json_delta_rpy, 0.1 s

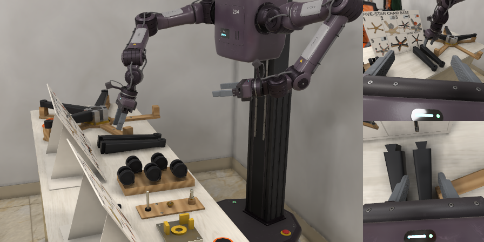R 612 -125 90, 35 -10 -93, -27 -96 0, 55. L 379 242 279, 61 -78 -15, -79 -61 -2, 110. Base. Camera 1484 1618 735, -53 -79 -31, -83 56 0

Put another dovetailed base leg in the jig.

{"right": {"position": {"x": 1.1, "y": -0.1, "z": -3.9}}}
